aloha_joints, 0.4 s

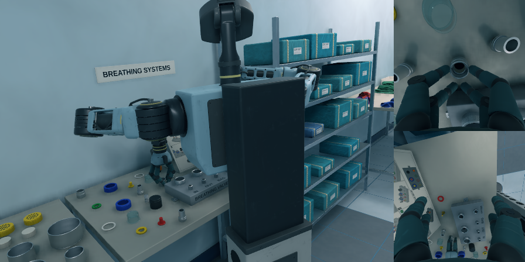R joints 103 61 -89 112 -80 98 45, 434 -242 236, 0 0 -100, -99 -13 0, 112, tips 19 -66 131, 19 66 131, -19 66 131, -19 -66 131. L joints 88 41 -109 107 -98 71 -12, 430 143 30, 0 0 -100, 18 -98 0, 32, tips 19 24 131, 19 -24 131, -19 -11 131, -19 10 131. Torso joints 725. Base. Camera -654 401 525, 90 -36 -25, -39 -92 -9
[1.533, 0.721, -1.908, 1.872, -1.712, 1.235, -0.206, 0.28, 0.019, 0.024, 0.131, 0.019, -0.024, 0.131, -0.019, -0.011, 0.131, -0.019, 0.010, 0.131, 1.792, 1.063, -1.561, 1.959, -1.395, 1.716, 0.781, 1.00, 0.019, -0.066, 0.131, 0.019, 0.066, 0.131, -0.019, 0.066, 0.131, -0.019, -0.066, 0.131, 0.725, 0.000, 0.000, 0.000]

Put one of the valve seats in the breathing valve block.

[1.533, 0.721, -1.908, 1.872, -1.712, 1.235, -0.205, 0.12, 0.019, 0.013, 0.128, 0.019, -0.009, 0.127, -0.019, 0.005, 0.125, -0.019, -0.005, 0.125, 1.792, 1.063, -1.561, 1.960, -1.395, 1.715, 0.782, 1.00, 0.019, -0.066, 0.131, 0.019, 0.066, 0.131, -0.019, 0.066, 0.131, -0.019, -0.066, 0.131, 0.725, 0.000, 0.000, 0.000]
